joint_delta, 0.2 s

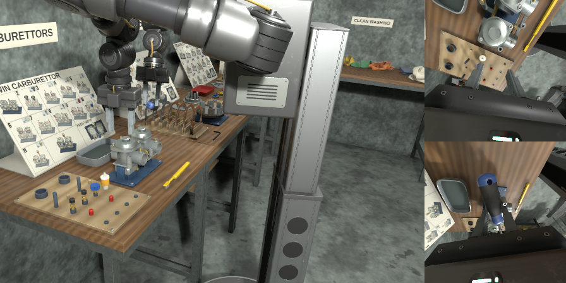R joints 93 50 -99 136 -64 -2 85, 380 -206 1049, 0 34 -94, -100 1 0, 30. L joints 105 5 -112 115 -65 6 100, 417 49 1046, 0 0 -100, -99 14 0, 50. Torso joints 852. Base. Camera 147 975 1428, 1 -92 -40, -100 -3 6

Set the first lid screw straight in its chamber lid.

R501497500499499500502471 L500502499501501499498500 B489500449
